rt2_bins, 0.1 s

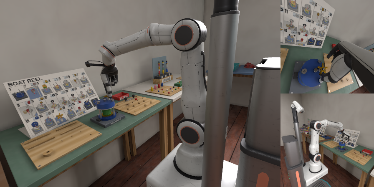R 626 0 154, 0 0 -100, 87 -49 1, 50, tips 18 17 176, 21 116 178, 9 62 105, -14 57 94, -30 55 84. Base. Camera -160 533 426, 66 -69 -30, -74 -67 -8

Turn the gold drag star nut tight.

0 135 131 128 128 128 128 156 129 127 128 128 128 128 128 128 128 128 128 128 128 128 128 128 128 128
